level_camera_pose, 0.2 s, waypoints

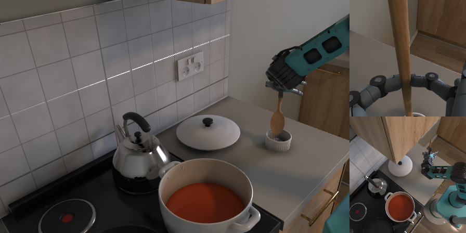R 359 498 1029, 29 58 76, 94 -3 -33, 5, tips 0 -12 107, 19 73 119, 0 7 109, -19 65 122. Camera 693, -3 50 86, 100 5 0
R590625507529558576594497467005t500500500i500500500m500500500r500500500

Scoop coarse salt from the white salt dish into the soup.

R590635508529558576594497467000t500515490i500502499m500475479
